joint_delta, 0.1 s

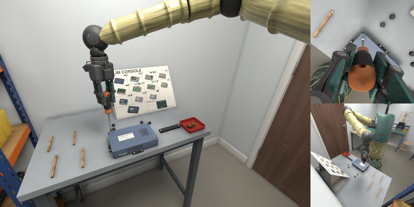R joints 115 34 56 88 113 73 45, 835 -183 222, -2 0 -100, -1 -100 0, 30. Torso joints 665. Base. Camera 329 110 472, 57 -70 -44, -77 -63 1

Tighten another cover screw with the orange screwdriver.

R484508525499479518247492 B500500500
